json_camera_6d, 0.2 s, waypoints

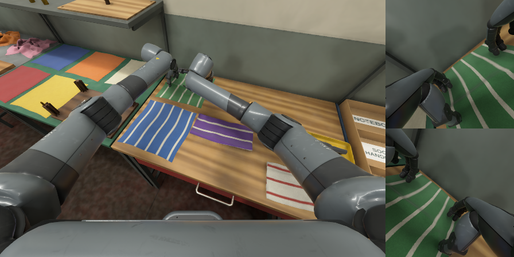R 53 -211 760, 1 55 83, 33 -79 52, 59, tips 17 9 124, 27 85 125, 6 85 125, -13 40 67. L -110 -266 799, 0 55 83, -33 79 -52, 59, tips 17 -9 124, 27 -85 125, 6 -85 125, -13 -41 67. Base. Head 0 55. Camera 1305, 0 -57 -82
{"right": {"position": [0.053, -0.211, 0.760], "rotation": [-0.944, -0.270, 0.187, 0.329, -0.790, 0.518], "gripper": 0.059, "thumb": [0.017, 0.009, 0.124], "index": [0.027, 0.085, 0.125], "middle": [0.006, 0.085, 0.125], "ring": [-0.013, 0.040, 0.067]}, "left": {"position": [-0.110, -0.266, 0.799], "rotation": [0.943, 0.277, -0.184, -0.333, 0.787, -0.519], "gripper": 0.059, "thumb": [0.017, -0.009, 0.124], "index": [0.027, -0.085, 0.125], "middle": [0.006, -0.085, 0.125], "ring": [-0.013, -0.041, 0.067]}, "base": [0.000, 0.000, 0.000], "head": [-0.001, 0.959]}

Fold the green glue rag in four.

{"right": {"position": [0.054, -0.209, 0.763], "rotation": [-0.944, -0.270, 0.188, 0.329, -0.789, 0.518], "gripper": 0.060, "thumb": [0.017, 0.009, 0.124], "index": [0.027, 0.085, 0.125], "middle": [0.006, 0.085, 0.125], "ring": [-0.013, 0.040, 0.066]}, "left": {"position": [-0.110, -0.263, 0.802], "rotation": [0.941, 0.279, -0.190, -0.338, 0.786, -0.517], "gripper": 0.059, "thumb": [0.017, -0.009, 0.124], "index": [0.027, -0.085, 0.125], "middle": [0.006, -0.085, 0.125], "ring": [-0.013, -0.041, 0.067]}, "base": [0.000, 0.000, 0.000], "head": [-0.001, 0.959]}
